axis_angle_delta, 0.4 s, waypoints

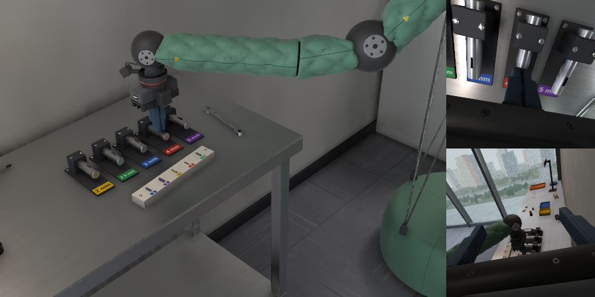R 915 85 431, 48 87 -7, 87 -48 -6, 110. L 981 377 54, 0 0 -100, -71 -70 -1, 3. Camera 767 1635 863, 4 -82 -57, -100 -1 -4

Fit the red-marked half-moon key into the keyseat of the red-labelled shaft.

right position: 0.2 0.0 -0.2
left position: 0.0 0.0 -0.2; rotation: -0.05 0.67 0.74 0.7; gripper: 1.3
